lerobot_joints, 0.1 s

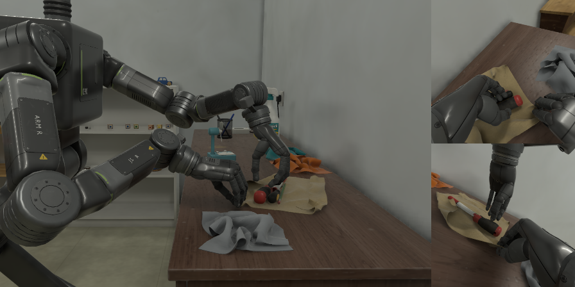R joints 22 38 -51 123 -16 -70 77, 464 -137 823, 44 13 -89, 89 -17 42, 0, tips 15 37 125, 20 52 126, 4 49 126, -13 47 122, -27 49 109. L joints 64 -1 -58 67 44 -81 38, 536 -100 859, -29 -7 -96, -90 35 24, 25, tips 15 -27 124, 21 -67 126, 4 -67 125, -12 -68 121, -28 -71 110. Torso joints 276. Base. Camera 371 -942 1108, 5 98 -18, 100 -4 1
{"right_j1.pos": 21.8, "right_j2.pos": 38.1, "right_j3.pos": -51.2, "right_j4.pos": 123.4, "right_j5.pos": -16.4, "right_j6.pos": -69.9, "right_j7.pos": 77.0, "right_grip.pos": 0, "right_thumb_x.pos": 15.3, "right_thumb_y.pos": 36.9, "right_thumb_z.pos": 125.1, "right_index_x.pos": 20.0, "right_index_y.pos": 51.5, "right_index_z.pos": 125.9, "right_middle_x.pos": 4.2, "right_middle_y.pos": 48.5, "right_middle_z.pos": 126.0, "right_ring_x.pos": -12.6, "right_ring_y.pos": 46.6, "right_ring_z.pos": 121.8, "right_little_x.pos": -27.2, "right_little_y.pos": 49.2, "right_little_z.pos": 109.4, "left_j1.pos": 64.3, "left_j2.pos": -1.2, "left_j3.pos": -58.1, "left_j4.pos": 67.2, "left_j5.pos": 43.7, "left_j6.pos": -80.6, "left_j7.pos": 37.5, "left_grip.pos": 27, "left_thumb_x.pos": 14.6, "left_thumb_y.pos": -26.7, "left_thumb_z.pos": 124.2, "left_index_x.pos": 20.9, "left_index_y.pos": -67.1, "left_index_z.pos": 125.6, "left_middle_x.pos": 4.1, "left_middle_y.pos": -67.1, "left_middle_z.pos": 125.0, "left_ring_x.pos": -12.4, "left_ring_y.pos": -67.8, "left_ring_z.pos": 121.5, "left_little_x.pos": -27.9, "left_little_y.pos": -70.5, "left_little_z.pos": 109.5, "t1.pos": 275.9, "forward.pos": 0.0, "left.pos": 0.0, "turn_left.pos": 0.0}

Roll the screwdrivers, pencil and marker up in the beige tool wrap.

{"right_j1.pos": 21.8, "right_j2.pos": 38.0, "right_j3.pos": -51.2, "right_j4.pos": 123.4, "right_j5.pos": -16.4, "right_j6.pos": -69.9, "right_j7.pos": 77.0, "right_grip.pos": 1, "right_thumb_x.pos": 17.3, "right_thumb_y.pos": 60.4, "right_thumb_z.pos": 115.4, "right_index_x.pos": 19.4, "right_index_y.pos": 36.9, "right_index_z.pos": 120.2, "right_middle_x.pos": 4.9, "right_middle_y.pos": 41.6, "right_middle_z.pos": 122.5, "right_ring_x.pos": -12.6, "right_ring_y.pos": 47.3, "right_ring_z.pos": 121.8, "right_little_x.pos": -28.0, "right_little_y.pos": 49.4, "right_little_z.pos": 109.3, "left_j1.pos": 63.9, "left_j2.pos": -1.4, "left_j3.pos": -58.2, "left_j4.pos": 66.8, "left_j5.pos": 43.4, "left_j6.pos": -80.0, "left_j7.pos": 37.4, "left_grip.pos": 27, "left_thumb_x.pos": 14.7, "left_thumb_y.pos": -26.4, "left_thumb_z.pos": 124.3, "left_index_x.pos": 20.9, "left_index_y.pos": -67.5, "left_index_z.pos": 124.8, "left_middle_x.pos": 4.1, "left_middle_y.pos": -67.1, "left_middle_z.pos": 125.1, "left_ring_x.pos": -12.4, "left_ring_y.pos": -67.7, "left_ring_z.pos": 121.5, "left_little_x.pos": -27.9, "left_little_y.pos": -70.3, "left_little_z.pos": 109.5, "t1.pos": 275.8, "forward.pos": 0.1, "left.pos": -0.1, "turn_left.pos": 0.0}
